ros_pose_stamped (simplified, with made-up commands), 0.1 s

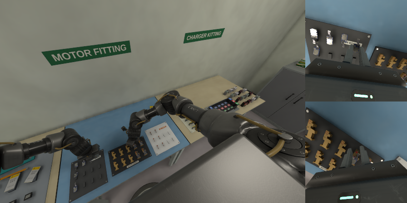R 486 -38 28, 17 17 -97, 72 -70 0, 24. L 499 214 43, 9 0 -100, 0 -100 0, 18. Base. Camera 123 -36 797, 63 -31 -71, -44 -90 0
right_pose: {position: {x: 0.4858, y: -0.0376, z: 0.0277}, orientation: {x: -0.914, y: -0.387, z: -0.114, w: 0.047}}
right_gripper: {position: 0.0236}
left_pose: {position: {x: 0.4988, y: 0.2144, z: 0.0427}, orientation: {x: -0.999, y: -0.001, z: -0.043, w: 0.002}}
left_gripper: {position: 0.0178}
base: {forward: 0.0000, left: 0.0000, turn_left: 0.000}

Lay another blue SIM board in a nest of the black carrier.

right_pose: {position: {x: 0.4859, y: -0.0377, z: 0.0277}, orientation: {x: -0.914, y: -0.387, z: -0.114, w: 0.047}}
right_gripper: {position: 0.0256}
left_pose: {position: {x: 0.4988, y: 0.2144, z: 0.0427}, orientation: {x: -0.999, y: -0.001, z: -0.043, w: 0.003}}
left_gripper: {position: 0.0158}
